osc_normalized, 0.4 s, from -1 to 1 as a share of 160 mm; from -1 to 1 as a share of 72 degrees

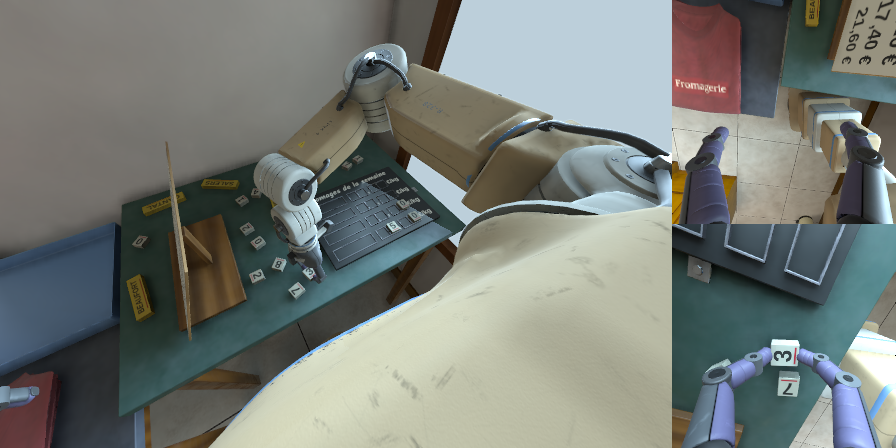R 304 -153 887, 0 0 -100, -99 -11 0, 25, tips 0 -20 145, 0 22 146. L 286 293 1126, 0 0 -100, 0 -100 0, 126, tips 0 75 146, 0 -74 147. Base. Head -40 54. Camera 74 -46 1429, 45 -38 -81, -64 -77 0

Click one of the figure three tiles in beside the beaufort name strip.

[-0.042, -0.251, 0.263, 0.000, 0.000, -0.040, 0.83, 0.000, -0.002, 0.007, 0.000, -0.007, 0.001, 0.001, 0.002, -0.001, 0.000, 0.000, 0.000, -1.00, 0.000, 0.000, 0.000, 0.000, 0.000, 0.000, 0.000, 0.000, 0.000, 0.000, 0.000]
